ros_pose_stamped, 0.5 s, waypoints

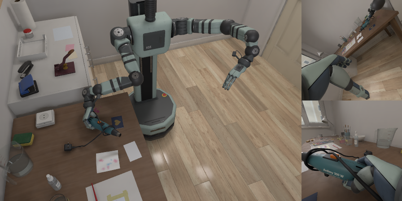R 495 -471 37, 67 42 -61, 58 -81 7, 21, tips 12 17 102, 18 54 105, 7 47 103, -10 46 100. L 581 280 215, 10 -15 -98, -42 89 -18, 81, tips 13 11 103, 18 -89 104, 3 -90 105, -11 -90 102. Camera 1254 -400 1025, -64 21 -74, 32 95 0
right_pose: {position: {x: 0.4949, y: -0.4706, z: 0.0370}, orientation: {x: -0.849, y: -0.287, z: -0.431, w: 0.104}}
right_gripper: {position: 0.0212}
right_thumb: {thumb_x: 0.0115, thumb_y: 0.0165, thumb_z: 0.1020}
right_index: {index_x: 0.0181, index_y: 0.0537, index_z: 0.1045}
right_middle: {middle_x: 0.0074, middle_y: 0.0470, middle_z: 0.1027}
right_ring: {ring_x: -0.0100, ring_y: 0.0464, ring_z: 0.0998}
left_pose: {position: {x: 0.5808, y: 0.2805, z: 0.2148}, orientation: {x: -0.216, y: 0.972, z: -0.085, w: 0.030}}
left_gripper: {position: 0.0806}
left_thumb: {thumb_x: 0.0128, thumb_y: 0.0108, thumb_z: 0.1031}
left_index: {index_x: 0.0176, index_y: -0.0894, index_z: 0.1041}
left_middle: {middle_x: 0.0032, middle_y: -0.0898, middle_z: 0.1054}
left_ring: {ring_x: -0.0107, ring_y: -0.0900, ring_z: 0.1022}

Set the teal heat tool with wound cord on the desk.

right_pose: {position: {x: 0.4919, y: -0.4693, z: 0.0325}, orientation: {x: -0.867, y: -0.296, z: -0.391, w: 0.088}}
right_gripper: {position: 0.0068}
right_thumb: {thumb_x: 0.0215, thumb_y: 0.0730, thumb_z: 0.0647}
right_index: {index_x: 0.0168, index_y: 0.0248, index_z: 0.0873}
right_middle: {middle_x: 0.0039, middle_y: 0.0366, middle_z: 0.0960}
right_ring: {ring_x: -0.0095, ring_y: 0.0433, ring_z: 0.0984}
left_pose: {position: {x: 0.5807, y: 0.2816, z: 0.2146}, orientation: {x: -0.216, y: 0.972, z: -0.085, w: 0.030}}
left_thumb: {thumb_x: 0.0129, thumb_y: 0.0110, thumb_z: 0.1036}
left_index: {index_x: 0.0176, index_y: -0.0893, index_z: 0.1042}
left_middle: {middle_x: 0.0033, middle_y: -0.0892, middle_z: 0.1053}
left_ring: {ring_x: -0.0106, ring_y: -0.0900, ring_z: 0.1023}
